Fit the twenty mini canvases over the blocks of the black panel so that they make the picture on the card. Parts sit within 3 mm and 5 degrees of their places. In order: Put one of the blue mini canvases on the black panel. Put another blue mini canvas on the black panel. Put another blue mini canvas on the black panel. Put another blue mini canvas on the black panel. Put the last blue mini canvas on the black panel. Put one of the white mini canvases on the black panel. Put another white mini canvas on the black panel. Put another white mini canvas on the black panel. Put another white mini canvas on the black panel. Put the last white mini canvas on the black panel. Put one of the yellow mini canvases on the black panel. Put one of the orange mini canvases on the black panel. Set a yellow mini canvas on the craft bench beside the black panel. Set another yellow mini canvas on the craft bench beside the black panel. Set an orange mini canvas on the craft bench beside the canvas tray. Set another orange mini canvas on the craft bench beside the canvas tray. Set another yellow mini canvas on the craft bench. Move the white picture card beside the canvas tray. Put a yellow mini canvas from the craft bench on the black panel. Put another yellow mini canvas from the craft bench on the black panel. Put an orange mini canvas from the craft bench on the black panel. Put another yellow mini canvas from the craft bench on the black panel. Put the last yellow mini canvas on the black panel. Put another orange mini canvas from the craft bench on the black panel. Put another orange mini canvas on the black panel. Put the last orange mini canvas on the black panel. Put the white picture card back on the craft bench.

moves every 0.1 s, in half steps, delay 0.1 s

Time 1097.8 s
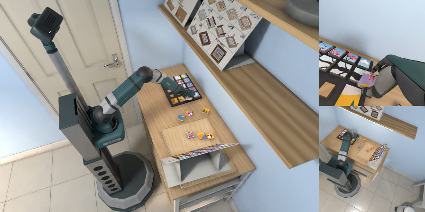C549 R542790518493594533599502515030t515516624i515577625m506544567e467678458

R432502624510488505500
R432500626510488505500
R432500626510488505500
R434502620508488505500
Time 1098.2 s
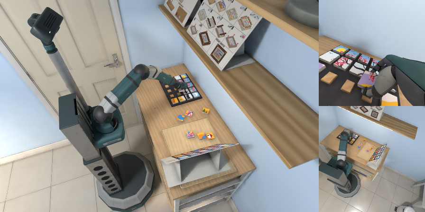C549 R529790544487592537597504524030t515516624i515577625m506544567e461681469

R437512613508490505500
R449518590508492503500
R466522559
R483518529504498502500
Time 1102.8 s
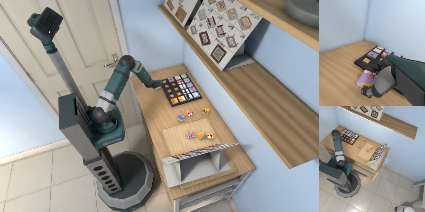C549 R475794553479589540588500547030t515515625i515576625m506544567e441672480

R492542501500498500500
R498518502
R498504500
hold
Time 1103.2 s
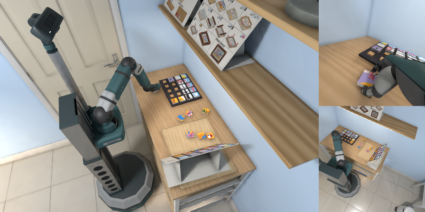C549 R472802553478589539587500549030t515516624i516577626m506544567e441677483

hold
hold
R500500500
hold
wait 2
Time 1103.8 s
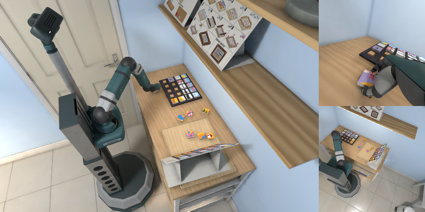C549 R472802553478589539587500549029t515516624i516577626m506544567e441677483

Rt500504499
Rt500502500i500498500
Rt500499500i500501500
Rt500498500i500503500
Rt500496500i500505500
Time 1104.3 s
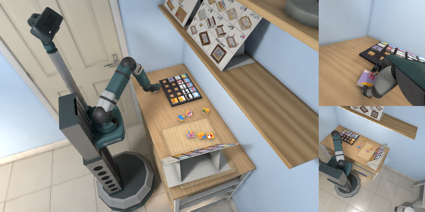C549 R472802553478589539587500549030t515515624i516578626m506544567e441677483

Rt500496500
Rt500496500
Rt500497500
hold
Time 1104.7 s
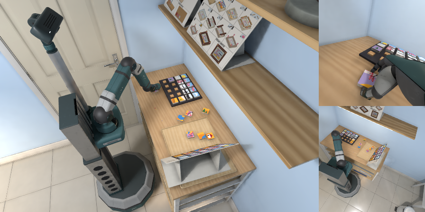C549 R472802553478589539587500549037t515511624i515583626m506544567e441677483

R500492500
R500482498
R500472498m500500503
R502468500t500501500m500500505
R502478500m500500506
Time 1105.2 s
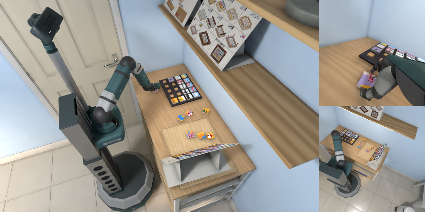C549 R472799553478589539587500549038t515510624i515583626m506544567e440674482

R500490500
Rm500500503
hold
hold
R500508500
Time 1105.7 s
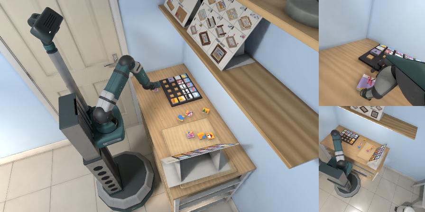C549 R472796553478589539587500549037t515511624i515583626m506544574e440672481

R500518500498498498500
R500526500496496498500
R500526502496496498500
R500520500
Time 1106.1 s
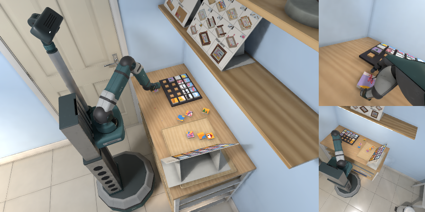C549 R472800553478590537586500550037t515511624i515583626m506544574e440675482

R500510500498498500500
hold
hold
Rt500502500i499498500
Rt500505500i499491500
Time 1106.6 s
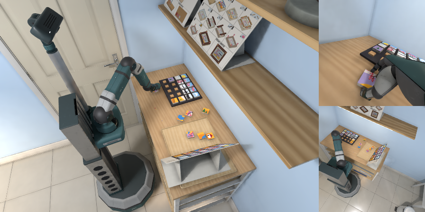C549 R472802553478591536586500551037t515511624i515583626m506544574e441677483

Ri500496500
Rt500504500i500494500
Rt501500500
Rt501504500i501492499m500500499
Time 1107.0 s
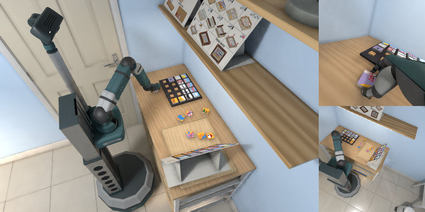C549 R472802553478591536586500551031t515514624i515577626m506544574e441677483

Rm500500497
R500486500t500507500
R500466500m500500497
R502448500m500500497
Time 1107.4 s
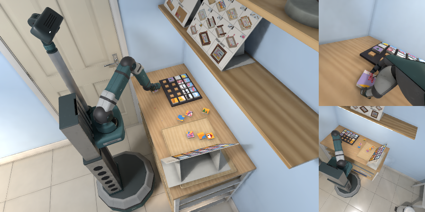C549 R472800553478591536586500551030t515514625i515575625m506544571e441676482

R508442501500502500500t500506499m500500497
R531456509500506502500m500500497
R562478520500510502500
R596494529500514504500
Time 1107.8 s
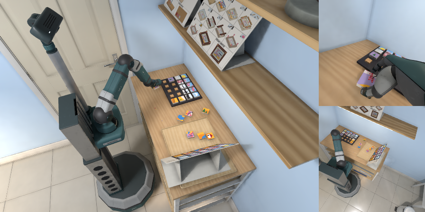C549 R476790554479591537587501549030t515514624i515575625m506544568e439669478

R621500536500518504500
R631502536502520504500
R633506537502520504500
R614514531502516504500
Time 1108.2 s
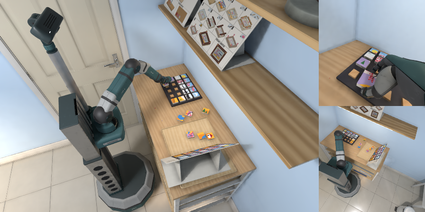C549 R500791562480590539593504538030t515514624i515575625m506544567e448678479

R586522520502512502500
R551520509
R524514502
hold
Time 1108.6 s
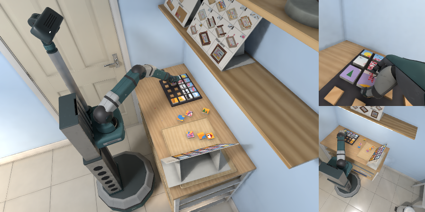C549 R515794566481589541595506531030t515514624i515575625m506544567e455691480

R502504498
hold
hold
R502504498498500500500
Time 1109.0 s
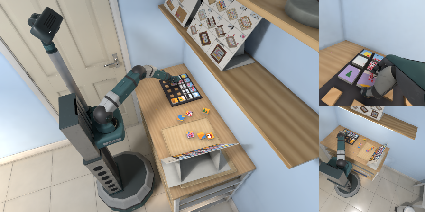C549 R515795566482589541595505531030t515514624i515575625m506544567e455692480

R506508499
R506510499
R502510498
R498508500502500498500
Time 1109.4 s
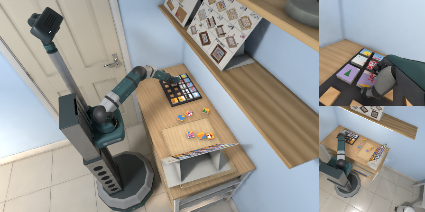C549 R516797566482590540595505531030t515514624i515575625m506544567e456693480

R496506500504500496500
R496506500504500496500
R498506500504500496500
R498506500504500496500
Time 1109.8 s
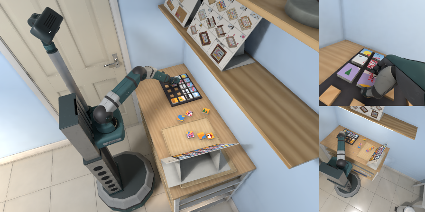C549 R516798566484589542595503531030t515514624i515575625m506544567e456694481

R500506500504500496500
hold
hold
R496500498t501504500i500496500m500500499
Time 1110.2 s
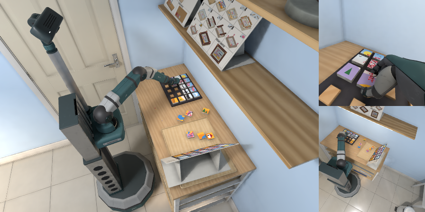C549 R516799566485588545595500532030t515514624i515575625m506544567e456694481

R494500497t500501500i500499500
R494500497t500499500i500501500m500500501
R496500498t500496500i500502500m500500501
R501498492t500495500i500502500
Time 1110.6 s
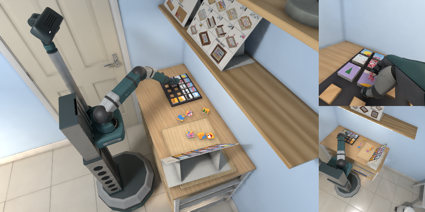C549 R515799566485588545595500532031t516514624i515578626m506544567e456694481

R503496484500502500500t500497500
R509486471500504500500t500499500
R514476459500506500500
R514464457500506500500
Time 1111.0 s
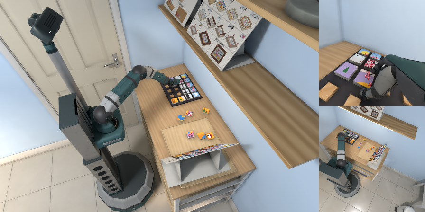C549 R516797562486588545595500530036t516511624i515580626m506544568e456691479

R514458461498504500500t500499500i500503500m500500501
R519468464492500497500m500500504
R530484461484494497500m500500505
R552496443473484491500m500500505
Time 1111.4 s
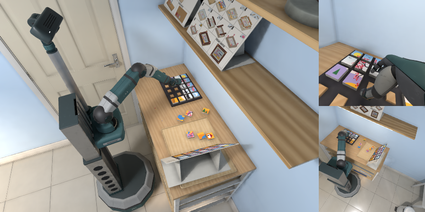C549 R520790553488590542596500528038t516510624i515583626m506543570e457683475

R572496422461472484500t500501500
R583498407454462480500
R586498402454456476500m500500501
R586500398454452472500
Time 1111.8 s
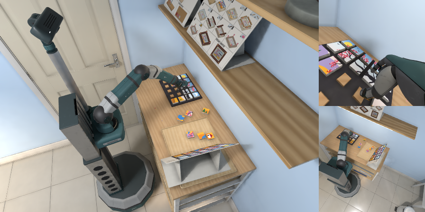C549 R534790537493599514588499548037t516511624i515583626m506544574e462682469

R586498398457450468500
R586500396459450464500
R584502393464454460500
R583504391466460459500
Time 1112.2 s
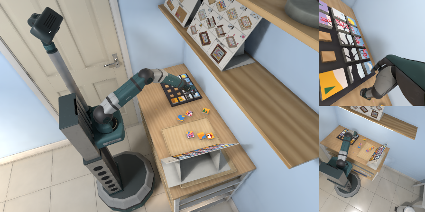C549 R553790515517598486566500576037t516511624i515583626m506543574e469684461

R582504393470466457500
R578514399474474457500
R567524410477482462500
R546530436485488472500
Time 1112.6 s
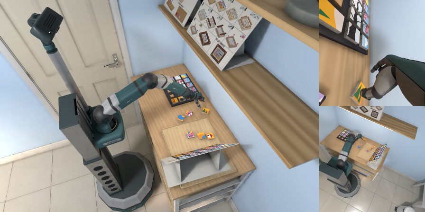C549 R570792494548584474547500588037t516511624i515583626m506543574e474686453

R528528462492494483500
R514518483497498492500
R505510492
R500502498
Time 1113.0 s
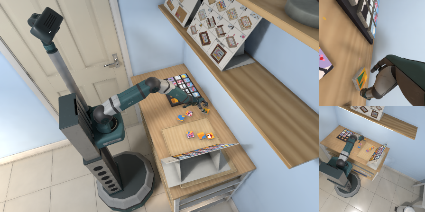C549 R576796487558576472544500590037t516511624i515583626m506543574e478691450

hold
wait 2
R500510500
R500522500502502502500
R500530500
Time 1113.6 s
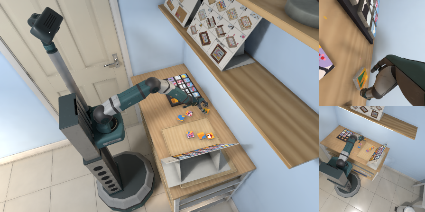C549 R576797487558576472544500590037t516511624i515583626m506543574e478692450

R500528500502502502500
R500516500
R498506500500500502500
hold
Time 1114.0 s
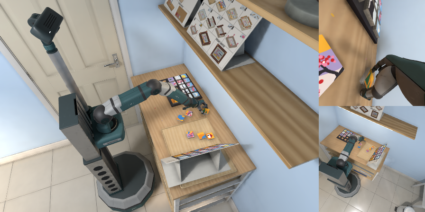C549 R576802487556578472545500589037t516511624i515583626m506543574e479696450

hold
Rt500505500i500496499
Ri500490499
Ri500496500
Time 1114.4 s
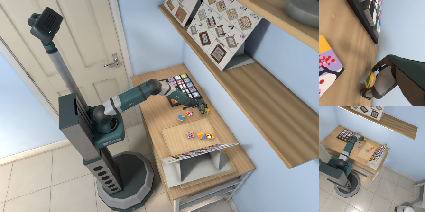C549 R575802487556578472545500589034t516513624i515581625m506543574e479696450

Rt500504500i500495500
Rt499503500i500498500
Rt500504500i501495500m500500497
hold
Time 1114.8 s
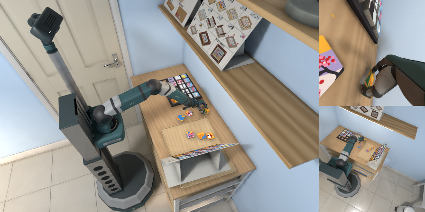C549 R575802487556578472545500589030t515515624i515577625m506543574e479696450

R500500502503504506500t501506499i501494499m500500497
R499498506507510513500i500494499m500500497
R497496510516520524500m500500497
R495496514523530534500m500500497
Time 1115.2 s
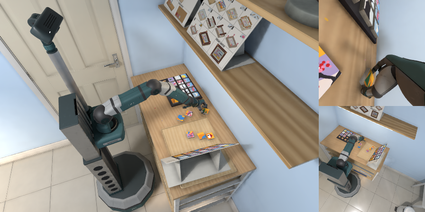C549 R575802488550582472549500587030t516515624i515576625m506544570e479696450

R493494515528542539500t500506500m500500497
R493496515532548539500
R491496513537556536500
R491498513539560532500
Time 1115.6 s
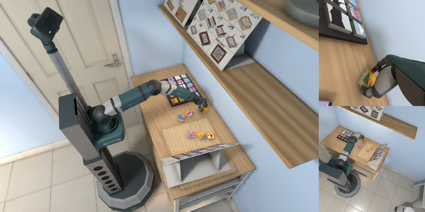C549 R572802491518596481573500568030t515515624i515576625m506544567e479697450

R489498511544564526500
R489500509546566520500
R485500509549566515500
R483502508549562511500
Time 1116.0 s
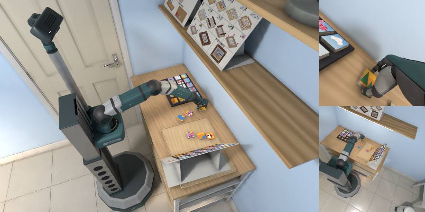C549 R569802494498600509596500528030t515515625i515576625m506544567e479697450

R481502508552558505500
R481506508552552501500
R479506510551544495500
R479506512549538493500
